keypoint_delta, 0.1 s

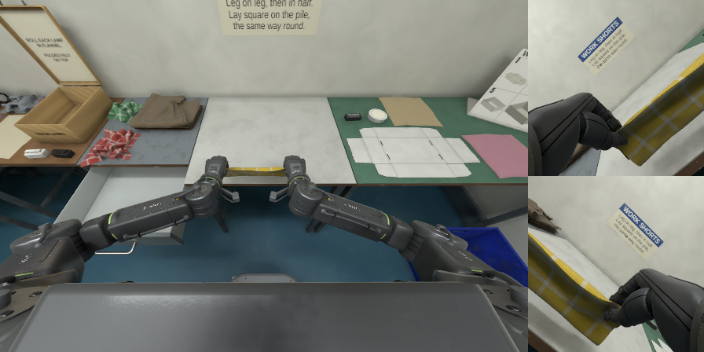R 81 502 373, -3 85 53, -4 -53 85, 0, tips 13 30 106, 19 42 106, 4 43 107, -11 38 102, -23 39 92. L -134 502 371, 3 85 53, -4 53 -85, 0, tips 12 -30 106, 16 -43 106, 3 -43 107, -10 -38 102, -23 -39 92. Base. Head 0 56. Camera 1389, 0 83 56, 100 0 0

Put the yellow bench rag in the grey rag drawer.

R500500500501503496501498504t502520492i497489495m500493497r500500500 L500500500501498504501503496t503477492i501512495m501509495r500500500l500500500 B500501500 E499500
